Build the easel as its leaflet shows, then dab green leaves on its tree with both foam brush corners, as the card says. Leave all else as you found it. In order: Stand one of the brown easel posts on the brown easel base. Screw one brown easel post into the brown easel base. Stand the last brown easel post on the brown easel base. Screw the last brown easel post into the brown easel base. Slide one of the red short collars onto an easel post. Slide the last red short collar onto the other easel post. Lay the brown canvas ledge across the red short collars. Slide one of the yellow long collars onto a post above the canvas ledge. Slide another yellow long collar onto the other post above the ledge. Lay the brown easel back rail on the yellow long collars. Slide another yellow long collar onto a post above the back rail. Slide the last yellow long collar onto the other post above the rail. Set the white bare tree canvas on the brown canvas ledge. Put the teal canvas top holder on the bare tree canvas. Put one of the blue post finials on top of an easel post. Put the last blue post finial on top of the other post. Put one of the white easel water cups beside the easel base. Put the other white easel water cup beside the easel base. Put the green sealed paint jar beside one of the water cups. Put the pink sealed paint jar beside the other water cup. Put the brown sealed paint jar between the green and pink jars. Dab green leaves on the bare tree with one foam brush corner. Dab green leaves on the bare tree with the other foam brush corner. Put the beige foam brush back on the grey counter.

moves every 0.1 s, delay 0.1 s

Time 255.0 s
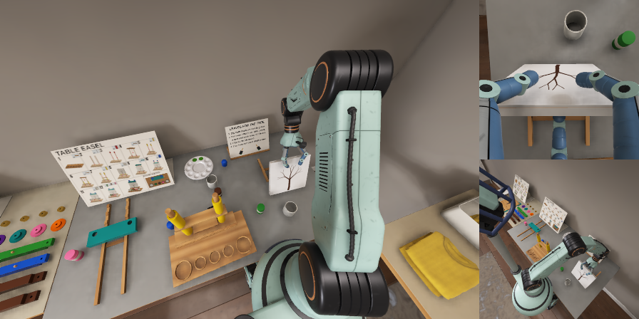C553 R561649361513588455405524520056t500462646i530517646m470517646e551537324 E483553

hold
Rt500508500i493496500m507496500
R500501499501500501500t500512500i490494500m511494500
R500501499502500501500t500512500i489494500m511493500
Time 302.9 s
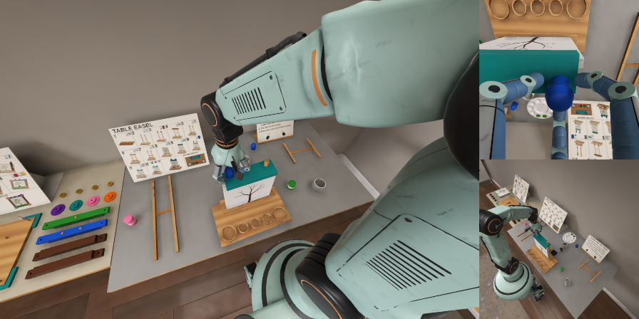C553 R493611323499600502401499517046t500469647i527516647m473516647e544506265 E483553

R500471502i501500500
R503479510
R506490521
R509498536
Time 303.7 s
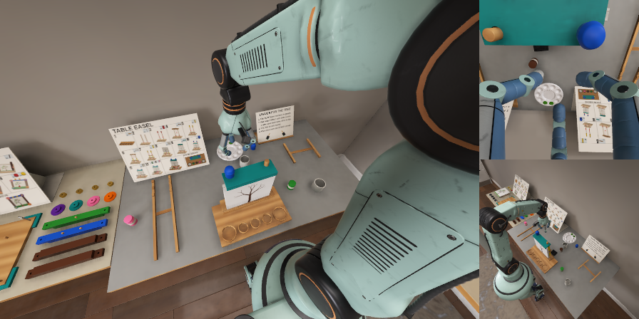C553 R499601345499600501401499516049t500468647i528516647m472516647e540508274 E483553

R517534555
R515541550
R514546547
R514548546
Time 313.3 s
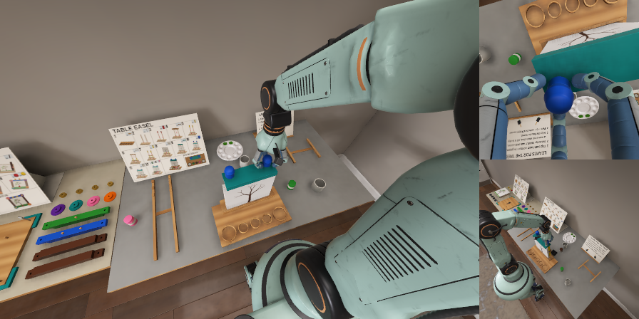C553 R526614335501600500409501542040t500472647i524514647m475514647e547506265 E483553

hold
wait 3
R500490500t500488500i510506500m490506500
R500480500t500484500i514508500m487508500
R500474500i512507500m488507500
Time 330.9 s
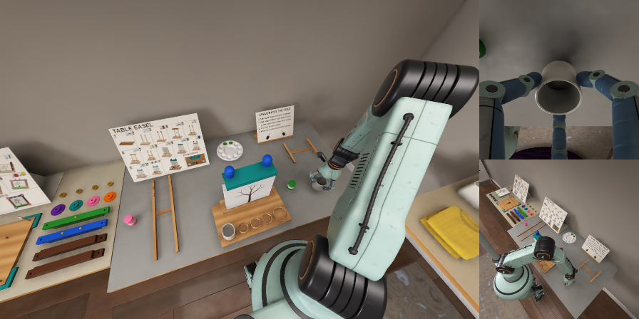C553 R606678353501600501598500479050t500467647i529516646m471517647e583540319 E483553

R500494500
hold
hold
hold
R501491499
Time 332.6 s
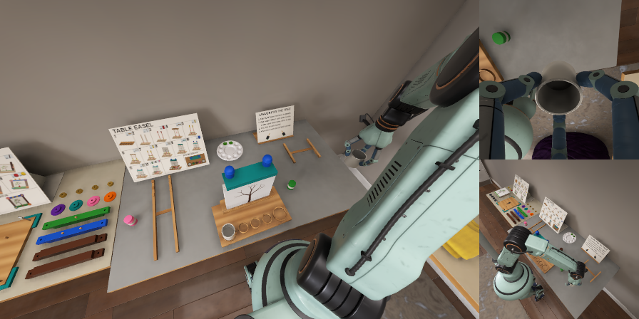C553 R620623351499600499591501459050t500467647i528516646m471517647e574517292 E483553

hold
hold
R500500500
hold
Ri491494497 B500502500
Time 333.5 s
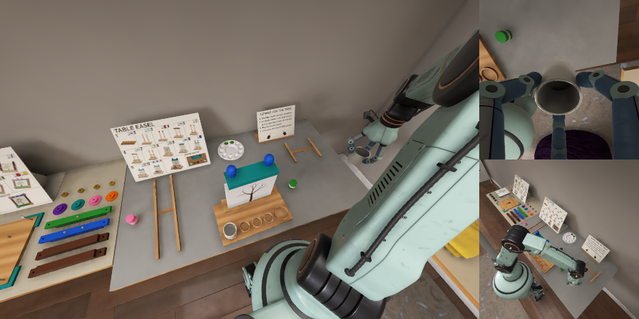C553 R620620351499600498591500458050t500467647i528516646m470517647e574517292 E483553

B497520501
B496523501
B495527500
B494529500
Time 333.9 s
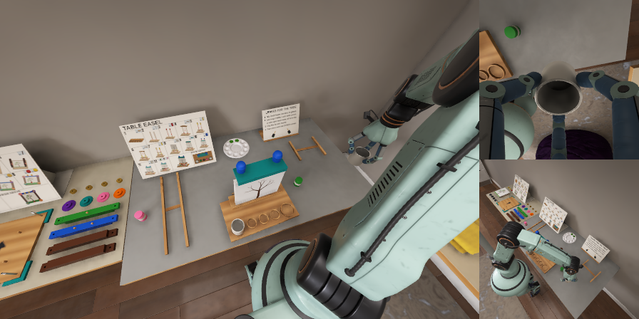C553 R620620351499600498591500458050t500467647i528516646m470517647e575517292 E483553

B494532501
B494533501
B494535501
B493536501
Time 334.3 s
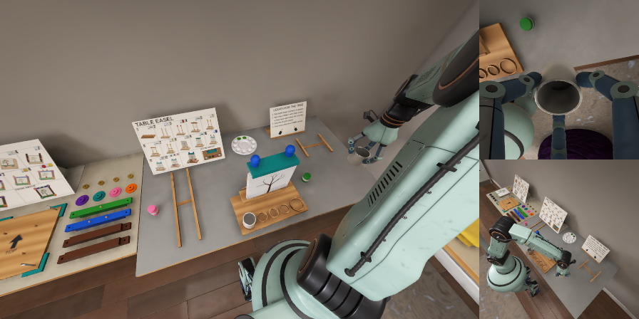C553 R621620351499600498591500458050t500467647i528516646m470517647e575517293 E483553

B493538500
B493538500
B493538501
B493538501
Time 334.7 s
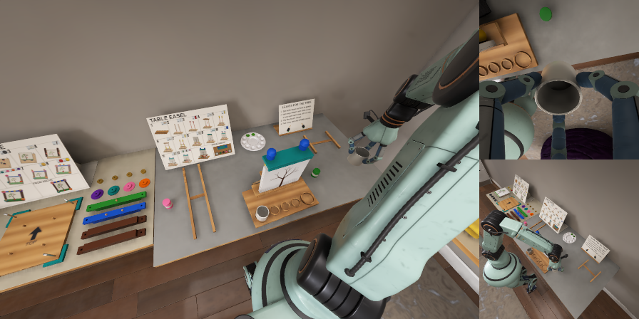C553 R621620351499600498591500458050t500467647i528516646m470517647e576517293 E483553

B494536501
B494535501
B494534501
B494533500
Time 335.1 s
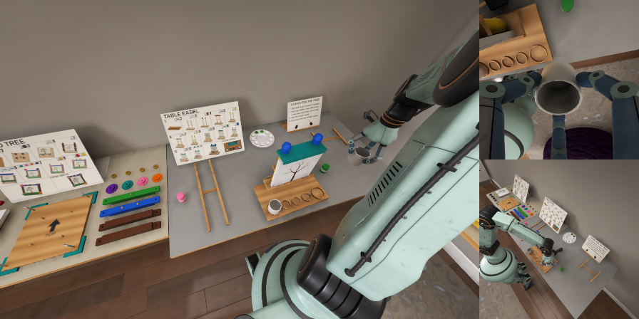C553 R620620351499600498591500458050t500467647i528516646m470517647e575517293 E483553

B494530500
B495527500
B496525501
B496522501
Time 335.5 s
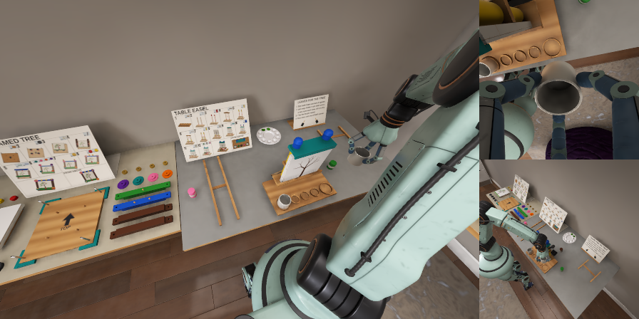C553 R621620351499600498591500458050t500467647i528516646m470517647e575517293 E483553

B496518500
B497514500
B498511500
B499508500
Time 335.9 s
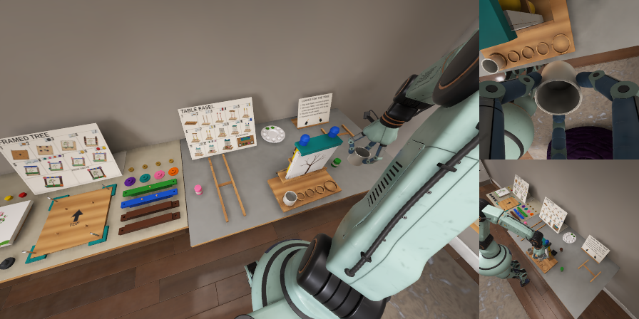C553 R621620351499600498591500458050t500467647i528516646m470517647e574517292 E483553

hold
hold
hold
R501509500
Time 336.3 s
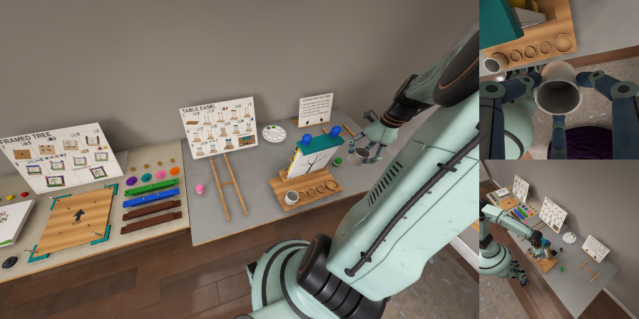C553 R621620351499600498591500458050t500467647i528516646m470517647e574517292 E483553

R499518499i491493497m513493495
R499529500
R500540499
R501550499
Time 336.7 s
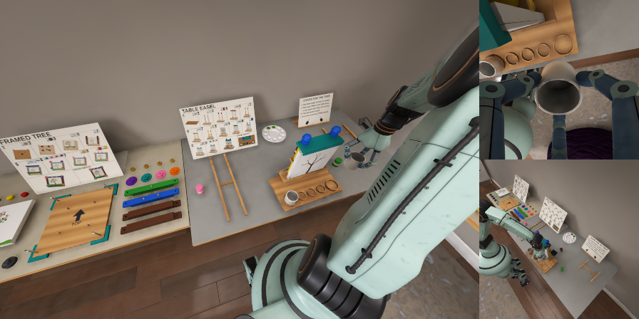C553 R621630351499600498591500458050t500467647i529515646m471517646e576519295 E483553

R501554499
R500557499i490495497m511492496
R500555498
R500549498
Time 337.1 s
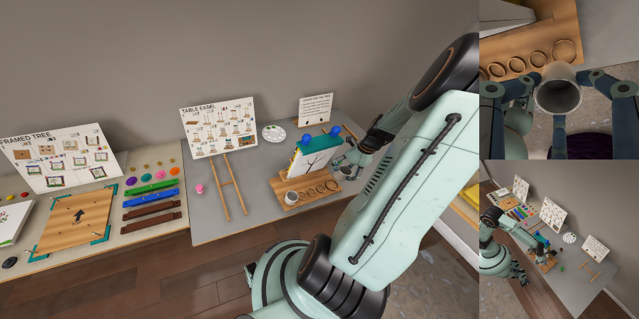C553 R621651350499600498591500458050t500467647i529515646m471517646e583527304 E483553

R500541499
R500530499
R500520499
R500509500501500499500
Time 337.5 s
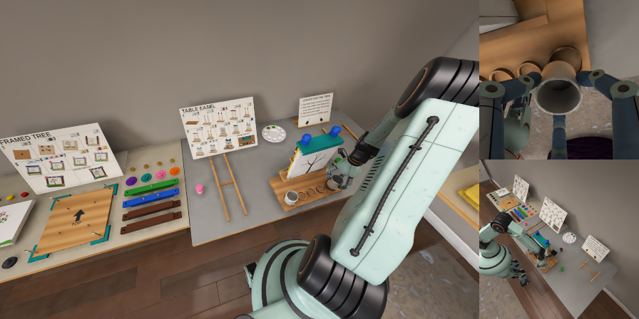C553 R621671350499600498590500457050t500467647i529515646m471517646e589537312 E483553

R500502500
R500499500501500500500
hold
hold
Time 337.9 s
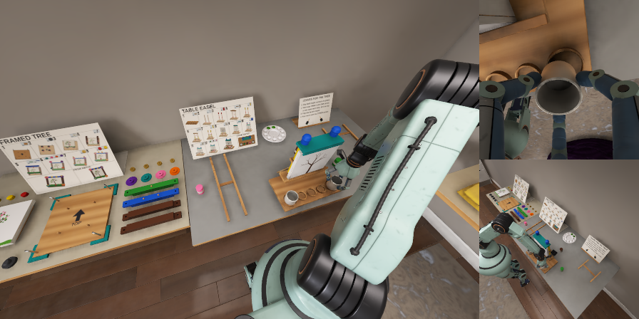C553 R621672350499600499591500457050t500467647i529515646m471517646e589538313 E483553

R500500500
R501501501
R503502503
R504503504
R503503504i490496497m510492497
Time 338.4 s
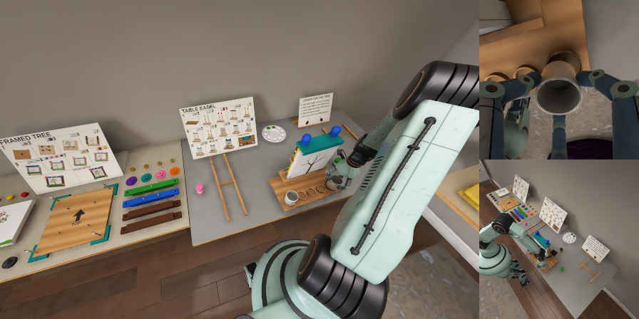C553 R622673351499600499590500457050t500467647i529515646m471517646e590539313 E483553

R503503504
R503503503501500499500
R502504502
R500505501
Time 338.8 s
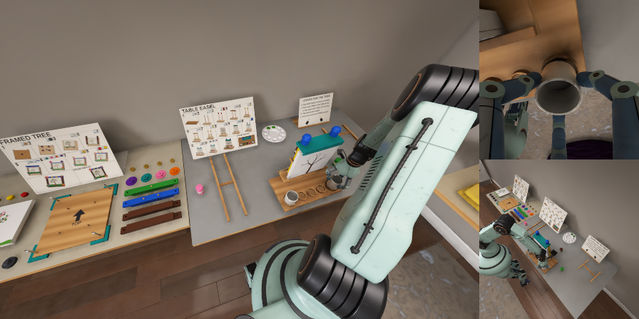C553 R623674352500600500590500457050t500467647i528516646m470517647e591541314 E483553

R500505500
R500505500
R500506499
R500506499
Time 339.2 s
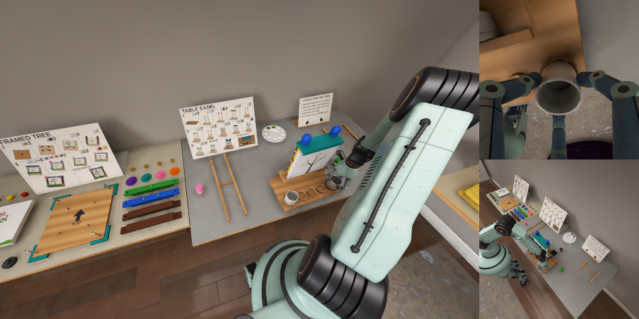C553 R623677353500600500590500457050t500467646i528516646m470517647e591542315 E483553

R500505500
R500499500
hold
hold
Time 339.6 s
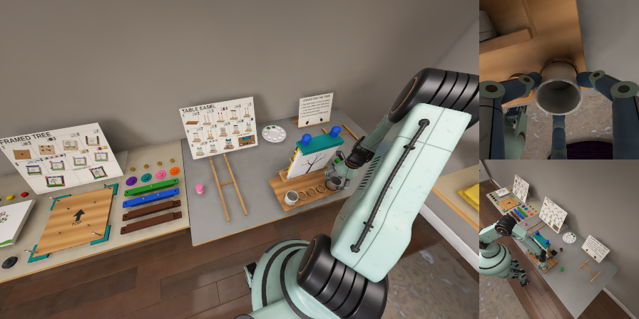C553 R623677353500600500590500457050t500467646i528516646m470517647e592543316 E483553

R499500500
Ri491494497m512492496
hold
Rt500507498i493495498m509494497
Rt500502499i498499499m503498499
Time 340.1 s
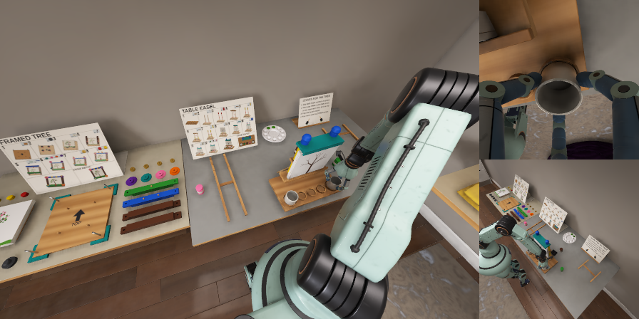C553 R623677353500600500590500457050t500467646i528516646m470517647e592543316 E483553

Rt500499500i501501500m499500500
Rt500497500i502502500m497501500
Rt500495500i504503500m495502500
Rt500494500i504503500m495502500
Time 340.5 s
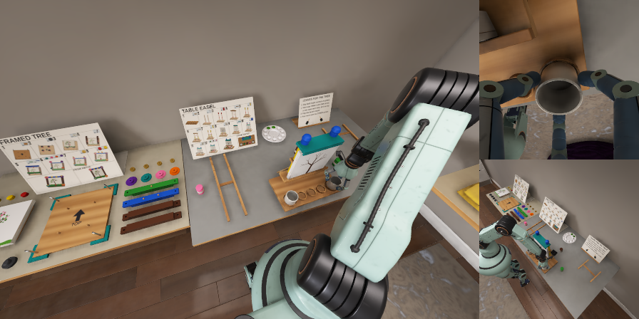C553 R623677352500600500590500457055t500465646i531518646m468518647e592543316 E483553

Rt500496500m498502500
hold
Ri501500500
R500498500i500499500m501499500
R500490500t500504499i495497499m506497498
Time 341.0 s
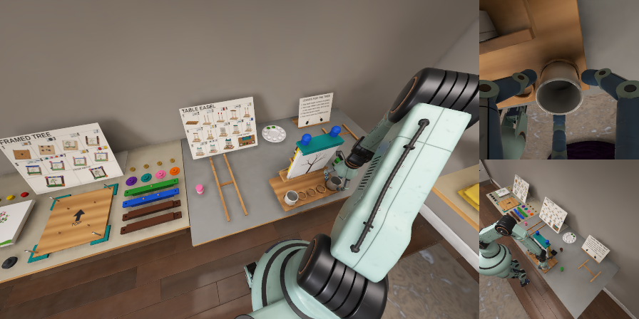C553 R623677352500600500590500457063t500460646i534520646m466520647e592543316 E483553

R500480500t500500501i500500501m501499500
R500473499t500504499i496498499m504497499
R501470499500501501500t500500501i501501501m498501501
R503474500499507502500
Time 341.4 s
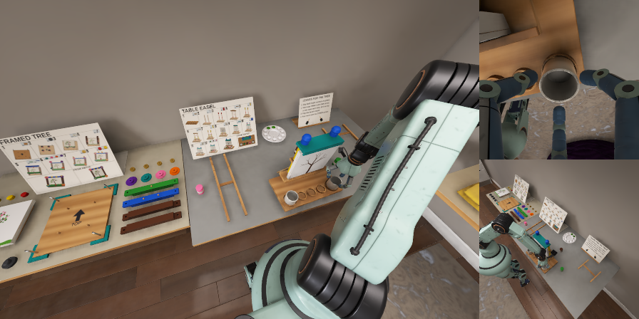C553 R623670352500600500590500457059t500462647i532519646m468518646e589538312 E483553

R506481502499513503500
R511487507500519504500
R516491512501524504500
R516497517502527505500
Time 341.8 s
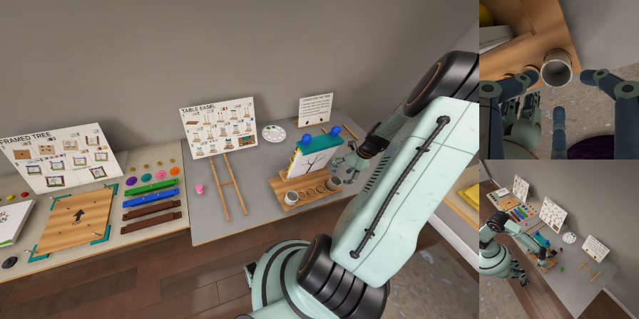C553 R626660354496600501581503441060t500462647i533519647m467519647e589534309 E483553

R514503522502527505500
R513506525503528505500
R512507525504528505500
R512507524504528505500
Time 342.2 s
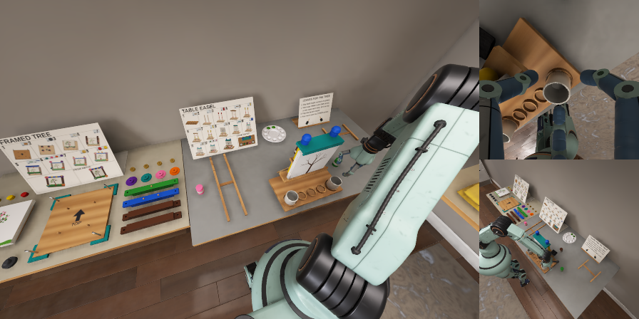C553 R631660362490599505554510416060t500462647i533519647m467519647e595540312 E483553

R512508525504527504500
R511509526505527503500
R511509526506528503500
R512511527506528503500
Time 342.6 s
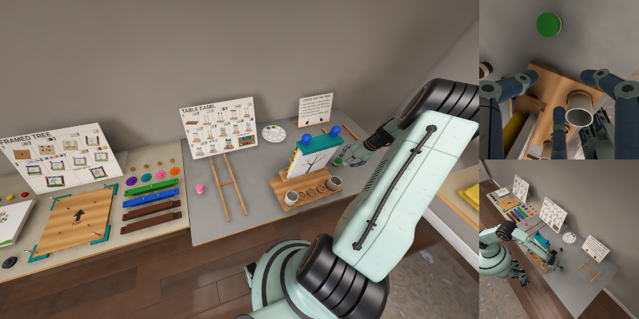C553 R637664375488598517508519402060t500462647i533519647m467519647e599548315 E483553

R512513526506527502500
R510514524505524501500
R508514521505521500500
R505513514504516500500
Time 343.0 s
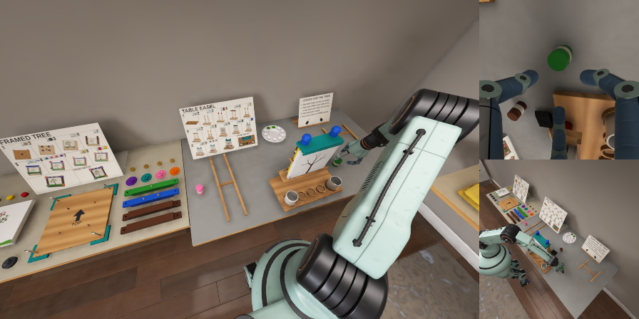C553 R642669386493595529468525409060t500462647i533519647m467519647e601555318 E483553

R502510507503510500500
R501506503502505500500
hold
hold
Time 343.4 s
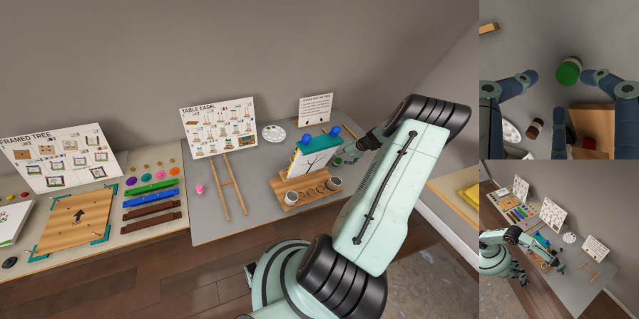C553 R644673391498594534453529417060t500462647i533519647m467519647e601558320 E483553

hold
R503504500500500499500t500503499i497498499m503498499
R506510500t500507498i493496498m507496498
R505515500t500502499i498499499m502499499
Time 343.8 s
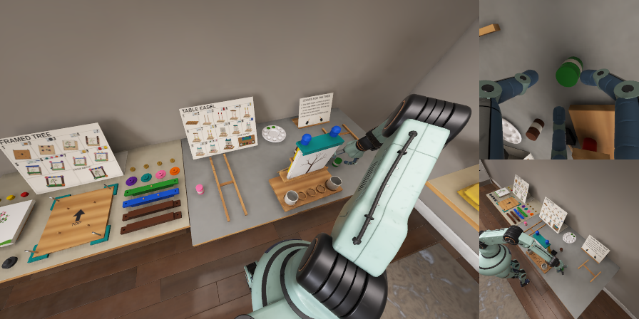C553 R644674391498594534453529417060t500462647i533519647m467519647e602558320 E483553

R502519500t500504499i495497499m505497499
R501517500t500500501i499499500m500500501
R500514499t500504499i495497499m505497499
R500507499t500498501i502501501m498501501
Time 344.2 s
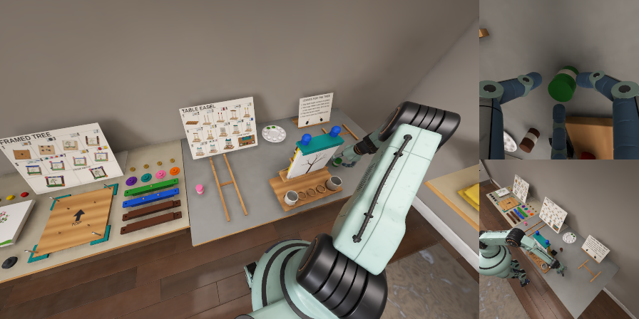C553 R646681391499594534453529417048t500468646i527516646m472516645e604564322 E483553

hold
R500500500
hold
Rt500505500i496498500m504498500
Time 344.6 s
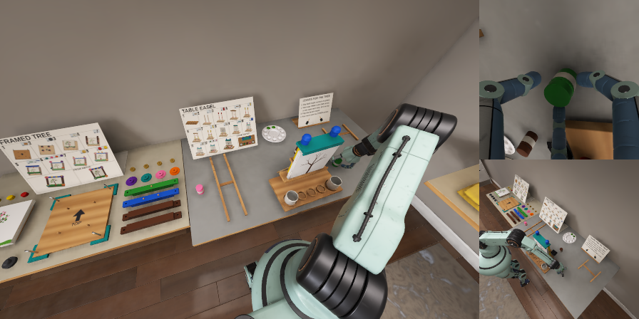C553 R646683391499594534453530417051t500466647i529517646m471517646e604565322 E483553

hold
Rt500505500
Rt500505500i496498500m504498500
Rt500505500i496498500m504498500
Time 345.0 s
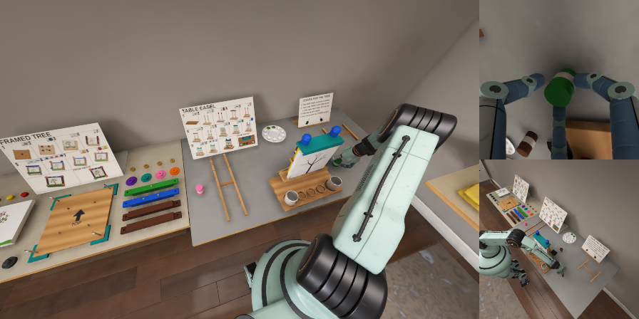C553 R646683391499594534453530417042t500471647i525515646m475515646e604565322 E483553

Rt500505500i496498500m504498500
Rt500505500i496498500m504498500
Rt500502500i496497500m499500500
Rt500502499i498499499m502498499
Rt500505497i495496497m507496497
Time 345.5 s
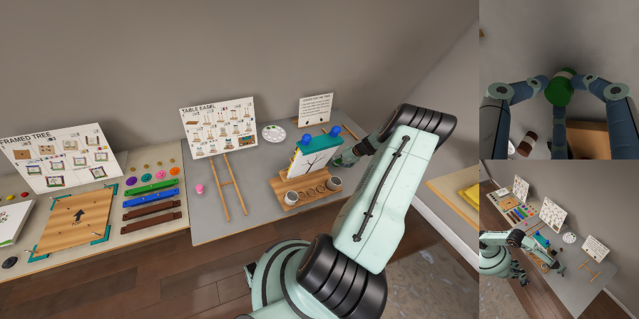C553 R646683391499594534453530417034t500476647i521513647m478513647e604565322 E483553

Rt500507497i493496496m509495496
Rt500506498i493496497m508495497
R500499500
R500492500
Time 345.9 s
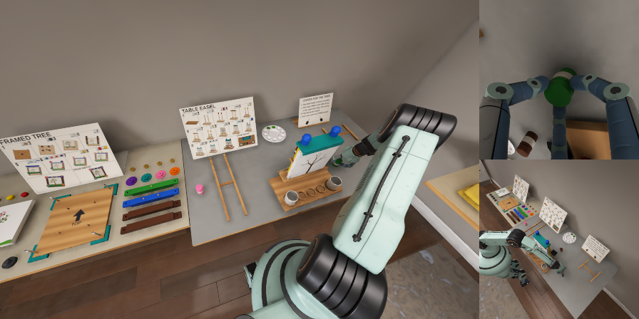C553 R646683391499594534453530417032t500477646i521512646m479513646e604565322 E483553

R500485500m508495497
R500483500t500506498i492496497
R500485500
R500491500499499500500
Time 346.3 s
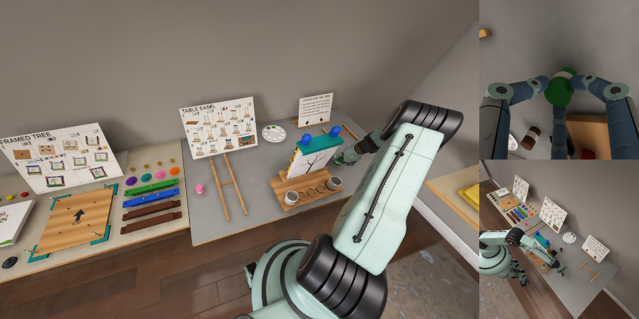C553 R646679391499594534453530417031t500477646i521512646m479513646e603561321 E483553

Rm509494497
R500499501500500500500i491496497
R500500500t500507497m509494496
R499499499i491495496
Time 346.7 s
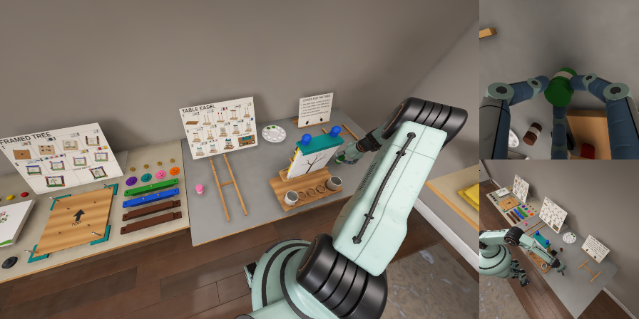C553 R646676391499594534454529416031t500477646i520512646m479513646e603560321 E483553

R495493494500497500500m510494496
R490485487500494500500i490495496
R482479475500490500500
R474475465500486500500t500507497m510493495
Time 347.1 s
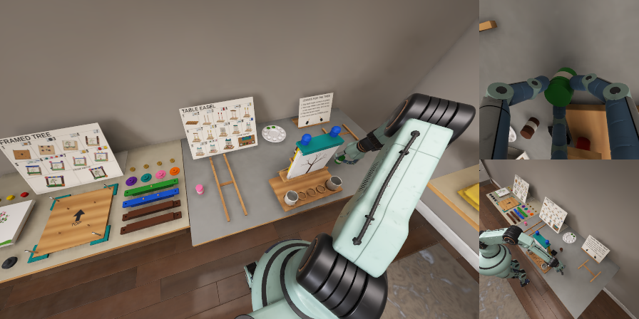C553 R643673388498594534457530415031t500478646i520512646m479513646e601556319 E483553

R468473457499483501500
R463474453499480501500
R459479452499477501500
R456486453499474501500
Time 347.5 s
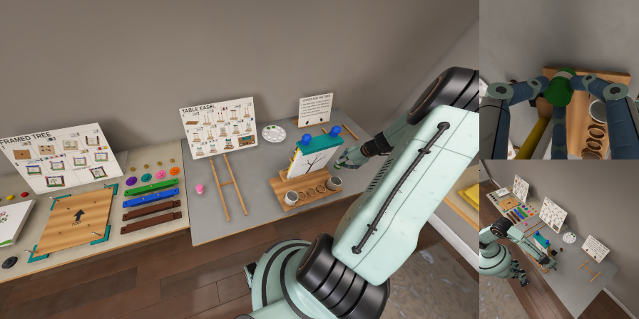C553 R630661370490594532480530407031t500478646i520512646m479512646e595538309 E483553

R451497457499472501500
R446507464499472502500
R442515471498474501500
R442519477498477501500
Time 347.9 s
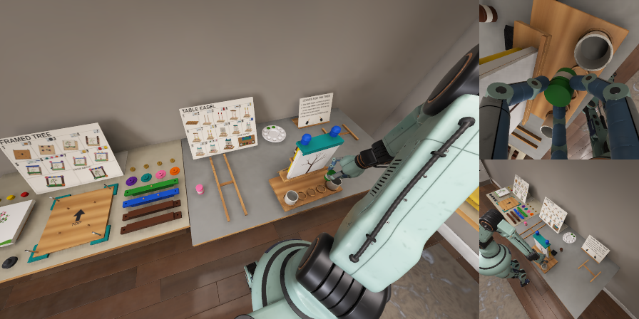C553 R608659351478594525518529406031t500478646i520512646m479512646e588528302 E483553

R446520481499481501500
R454520485500485501500
R466518489500489501500
R480514493499493501500
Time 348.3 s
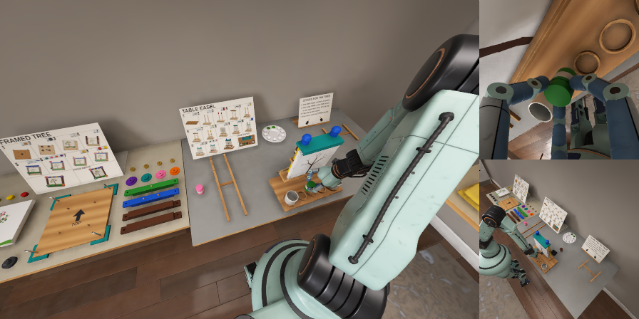C553 R585668342472595517545528415031t500478646i520512646m479512646e581529307 E483553

R491507497499496501500
R498502499500499500500
hold
hold
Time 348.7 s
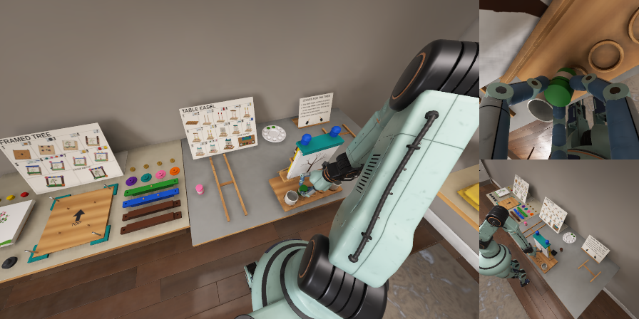C553 R579672340471595514550528418031t500478646i520512646m479512646e580531310 E483553

hold
R501501499
R502502497499500499500
R502502496
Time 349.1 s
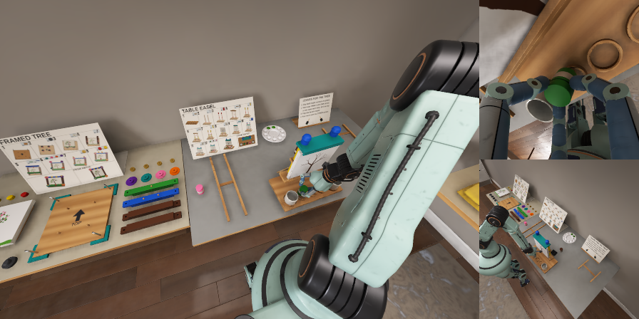C553 R580673339471595514550527418031t500478646i520512646m479512646e580531310 E483553

R502502496499500499500
R502503495
R501504496
R500505498500500499500t500507498i489495496m511494496
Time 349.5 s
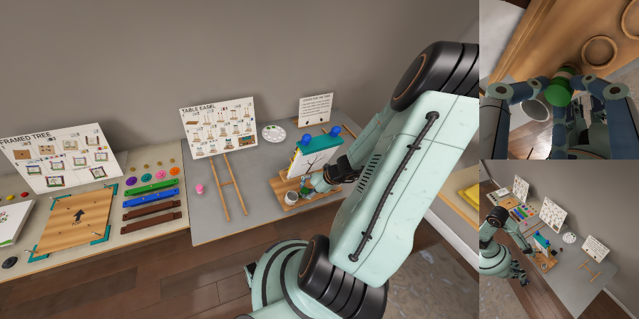C553 R581674337472595513551526418031t500478646i520512646m479512646e581531310 E483553

R500505500
R500505500
R500505500
R500505500
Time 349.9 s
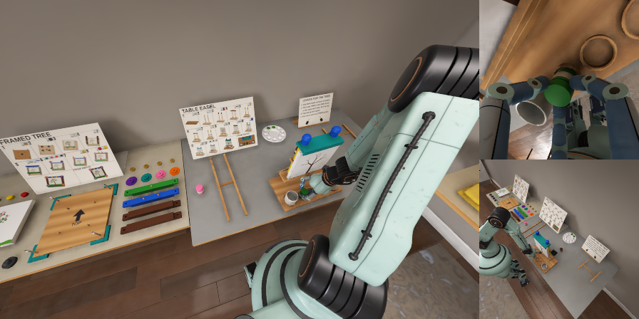C553 R581676337473595513551525418031t500478646i520512646m479513646e582533312 E483553

R500505500
R500504500
hold
R500500500
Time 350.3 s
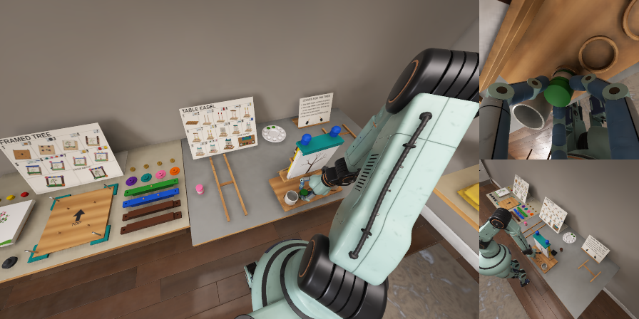C553 R581678337473595513551525418031t500478646i520512646m479513646e583534313 E483553

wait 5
R500500500t500504498i493497497m507496497
R500499500t500501500i499500500m501499500
Rt500498500i502501500m499501500
Rt500496500i503502500m497502500
hold
Ri502501500m498501500
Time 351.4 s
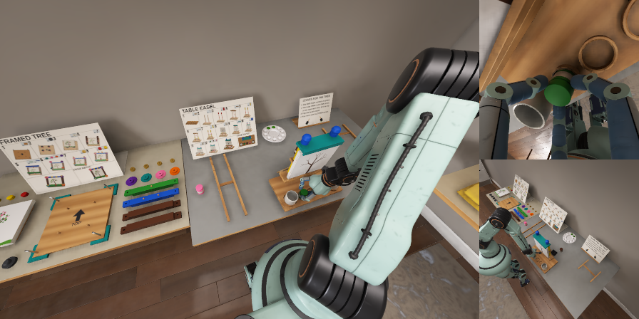C553 R581677337473595513551525418034t500476647i521513647m477513647e582534313 E483553

Rt500498500m499500500
Ri501500500
R501499500t500495500i505502500m497502500
R504492499
R508483498
